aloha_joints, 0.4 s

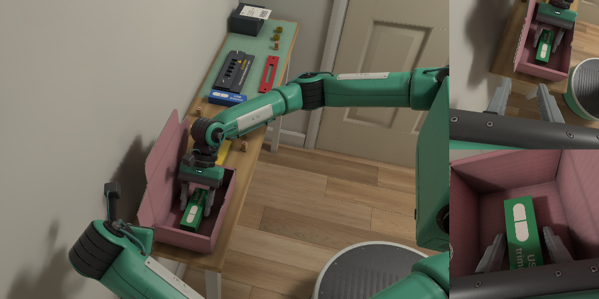R joints 70 10 -70 71 -91 65 -38, 671 127 24, -1 64 -76, 100 0 -1, 57. L joints 78 45 -50 67 -74 96 -60, 715 330 205, 7 -64 -76, -99 -11 0, 40. Torso joints 495. Base. Camera 412 739 975, 19 -65 -74, -96 -28 0
[1.356, 0.790, -0.879, 1.162, -1.298, 1.675, -1.047, 0.36, 1.213, 0.173, -1.215, 1.235, -1.582, 1.143, -0.666, 0.52, 0.495, 0.000, 0.000, 0.000]

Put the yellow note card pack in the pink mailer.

[1.356, 0.791, -0.879, 1.163, -1.298, 1.675, -1.047, 0.36, 1.285, 0.202, -1.191, 1.327, -1.557, 1.201, -0.568, 0.52, 0.495, 0.000, 0.000, 0.000]
